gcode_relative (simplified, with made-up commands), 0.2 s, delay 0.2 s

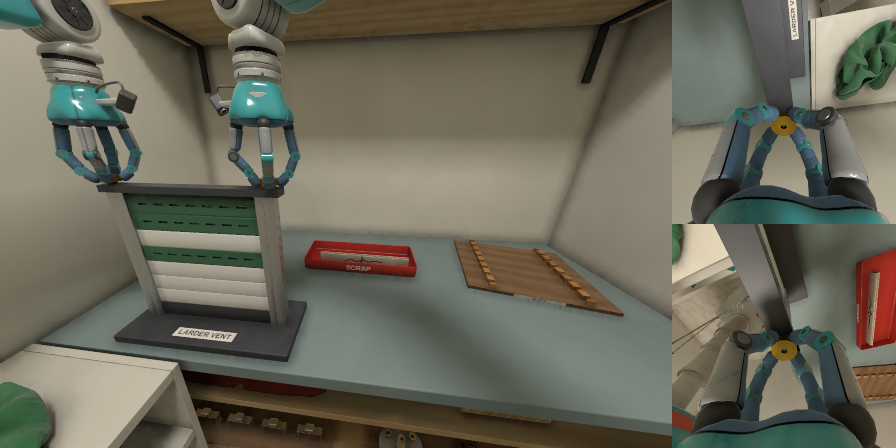R 530 13 304, -1 1 -100, 11 -99 -1, 22, tips 0 -17 123, 18 0 123, 0 18 123, -18 0 123. L 620 276 306, 0 1 -100, -95 -30 -1, 22, tips 0 16 123, 17 0 123, 0 -19 124, -18 0 124. Base. Head -12 21. Camera 168 -19 363, 91 -19 -36, -20 -98 0

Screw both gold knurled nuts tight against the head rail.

T1 G91 G1 X0.7 Y0.3 Z1.4 A0.0 B0.0 C0.0 S36.9
T1 M100 (thumb) 0.0 -6.7 0.0
T1 M100 (index) 7.7 0.0 -0.7
T1 M100 (middle) 0.0 9.1 -0.5
T1 M100 (ring) -8.6 0.0 -0.6
T2 G91 G1 X-0.6 Y-0.2 Z1.3 A0.0 B0.0 C0.0 S36.9
T2 M100 (thumb) 0.0 7.8 0.8
T2 M100 (index) 7.3 0.0 0.3
T2 M100 (middle) 0.0 -7.7 0.1
T2 M100 (ring) -8.1 0.0 -0.1
